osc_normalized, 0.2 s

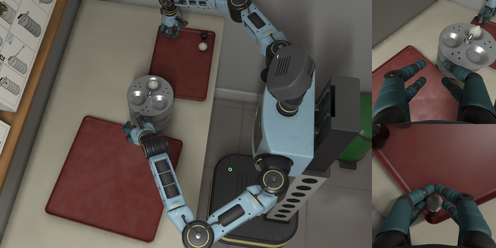R 496 -525 773, -8 4 -100, 51 86 -1, 0, tips 19 -5 131, 19 7 130, -19 23 131, -19 -21 131. L 539 33 951, 42 -61 -67, -82 -57 0, 28, tips 19 22 131, 19 -22 131, -19 -23 131, -19 23 131. Base. Camera 305 699 2390, 4 -44 -90, -99 -14 3

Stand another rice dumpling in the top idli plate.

[-0.005, 0.045, 0.153, 0.000, 0.001, 0.007, 1.00, 0.000, 0.000, 0.000, 0.000, 0.000, 0.000, 0.000, 0.000, 0.000, 0.000, 0.000, 0.000, 0.000, 0.000, 0.000, 0.000, 0.000, 0.000, 0.49, 0.000, 0.000, 0.000, 0.000, 0.000, 0.000, 0.000, 0.000, 0.000, 0.000, 0.000, 0.000, 0.000, 0.000, 0.000]
